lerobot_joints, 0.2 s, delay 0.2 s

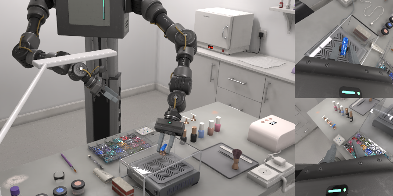R joints 52 2 -74 80 -53 -6 -137, 416 193 215, -18 77 -61, 97 22 0, 50. L joints 62 44 -98 54 -9 2 -92, 719 449 136, 70 -18 -70, -24 -97 0, 28. Torso joints 885. Camera 1917 518 846, -92 -11 -38, -13 99 3
{"right_j1.pos": 51.9, "right_j2.pos": 1.6, "right_j3.pos": -73.5, "right_j4.pos": 80.0, "right_j5.pos": -52.5, "right_j6.pos": -6.4, "right_j7.pos": -136.8, "right_grip.pos": 45, "left_j1.pos": 61.7, "left_j2.pos": 44.3, "left_j3.pos": -98.4, "left_j4.pos": 53.9, "left_j5.pos": -9.4, "left_j6.pos": 2.0, "left_j7.pos": -92.1, "left_grip.pos": 25, "t1.pos": 884.8}

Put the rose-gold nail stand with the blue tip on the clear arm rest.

{"right_j1.pos": 51.9, "right_j2.pos": 1.6, "right_j3.pos": -73.5, "right_j4.pos": 80.0, "right_j5.pos": -52.5, "right_j6.pos": -6.3, "right_j7.pos": -136.9, "right_grip.pos": 45, "left_j1.pos": 61.5, "left_j2.pos": 44.2, "left_j3.pos": -98.4, "left_j4.pos": 53.4, "left_j5.pos": -9.2, "left_j6.pos": 2.3, "left_j7.pos": -92.2, "left_grip.pos": 20, "t1.pos": 884.8}
